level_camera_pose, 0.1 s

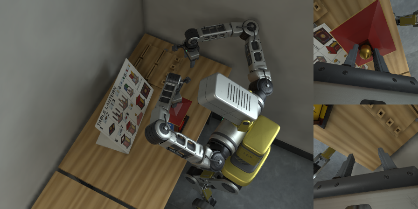R 157 1621 1097, 1 100 0, -39 0 92, 60. L 62 1602 840, 1 100 1, 35 0 -94, 37. Base. Camera 1856, -1 89 46, 100 1 0
R539905524501600500461500592060 L516900460501600501535500406037 B500500500

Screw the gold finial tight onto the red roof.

L516901460501600501538500407023
